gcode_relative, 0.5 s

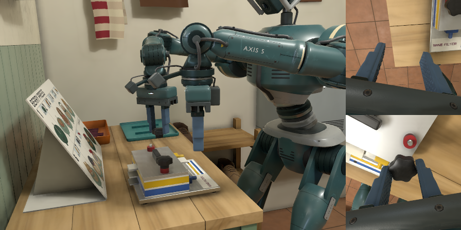R 512 -53 130, -2 1 -100, 38 -92 -2, 36. L 571 204 169, 0 -1 -100, -59 -81 1, 52. Base. Camera 977 726 381, -54 -81 -23, -83 56 -4

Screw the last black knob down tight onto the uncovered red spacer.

T1 G91 G1 X19.9 Y-5.5 Z-8.3 A-0.1 B-0.2 C1.5 S0.5
T2 G91 G1 X-13.3 Y68.1 Z11.0 A0.4 B-0.4 C0.0 S52.3
